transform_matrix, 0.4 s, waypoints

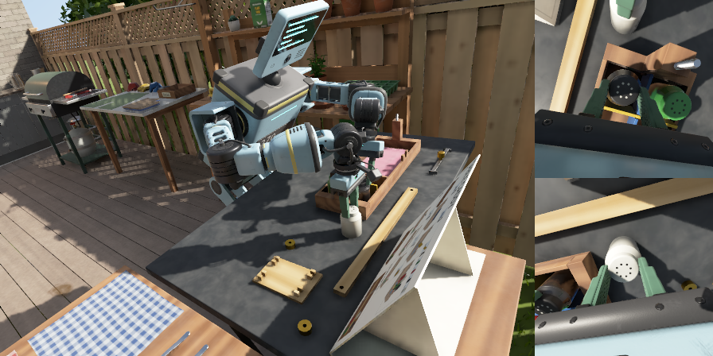R 593 -292 883, 0 0 -100, 0 -100 0, 42. L 561 -157 897, 4 -37 -93, -100 -10 0, 43. Base. Camera 966 -983 1425, -61 64 -47, 77 62 -17
right matrix: 1.000 0.003 0.002 0.593 0.003 -1.000 -0.002 -0.292 0.002 0.002 -1.000 0.883; gripper: 0.042
left matrix: 0.089 -0.995 0.039 0.561 -0.925 -0.097 -0.368 -0.157 0.370 -0.003 -0.929 0.897; gripper: 0.043
base: 0.000 0.000 0.000

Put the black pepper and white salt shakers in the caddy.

right matrix: 1.000 0.015 0.001 0.592 0.015 -1.000 0.000 -0.292 0.001 0.000 -1.000 0.884; gripper: 0.037
left matrix: 0.089 -0.995 0.039 0.561 -0.924 -0.097 -0.369 -0.156 0.371 -0.003 -0.929 0.897; gripper: 0.058
